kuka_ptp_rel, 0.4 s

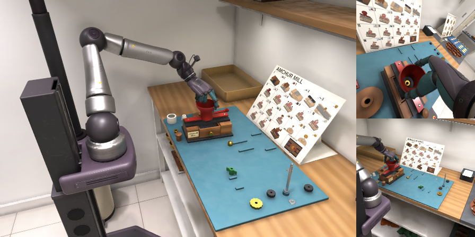R joints -85 45 -74 103 10 44 79, 519 164 170, 16 8 -98, 55 -84 3, 89, tips 14 -4 125, 24 100 126, 6 99 126, -10 43 56, -22 42 51. Torso joints 688. Base. Camera 113 -862 748, 22 83 -51, 96 -28 -5

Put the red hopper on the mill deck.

PTP_REL {A1 0.30, A2 0.60, A3 0.67, A4 0.34, A5 0.39, A6 -0.76, A7 0.29}
GRIP(74.3)
